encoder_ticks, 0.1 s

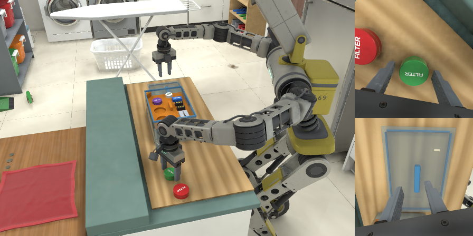R joints 97 35 -94 57 -85 94 79, 578 -287 131, 0 0 -100, -84 -55 0, 39. L joints 103 53 -118 89 -81 73 -104, 483 320 32, 0 0 -100, 70 -72 0, 68. Torso joints 314. Base. Camera 362 1186 871, 9 -82 -56, -100 -9 -2
3156,2444,982,2694,1078,3114,2943,39,3224,2654,702,3057,1123,2877,867,68,314,0,0,2048

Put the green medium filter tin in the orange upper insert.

3156,2444,982,2694,1078,3114,2943,39,3224,2654,702,3057,1123,2877,867,36,314,0,0,2048
